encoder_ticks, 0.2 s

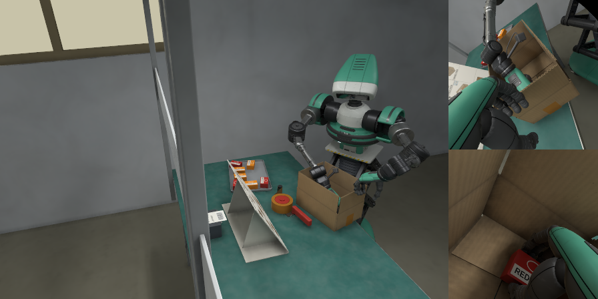R joints 89 -2 -97 54 107 -46 -26, 538 178 26, -9 2 -100, 27 96 0, 40, tips 15 19 124, 21 74 125, 5 73 125, -13 72 122, -29 71 109. L joints 90 40 -51 47 101 -114 -90, 567 322 218, 1 0 -100, 25 97 0, 40, tips 15 -19 124, 21 -74 126, 4 -74 125, -12 -75 121, -27 -77 110. Torso joints 221. Base. Camera 1767 699 1021, -62 -64 -45, -70 71 -5
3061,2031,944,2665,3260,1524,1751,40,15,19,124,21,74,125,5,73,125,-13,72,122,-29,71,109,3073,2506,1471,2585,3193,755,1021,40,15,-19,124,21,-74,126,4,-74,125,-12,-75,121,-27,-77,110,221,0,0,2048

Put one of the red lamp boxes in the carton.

3061,2030,944,2664,3260,1524,1750,25,15,26,123,21,70,125,5,71,124,-12,70,121,-28,70,109,3073,2506,1471,2585,3193,755,1021,40,15,-20,124,21,-75,126,4,-75,125,-12,-75,121,-27,-77,110,221,0,0,2048
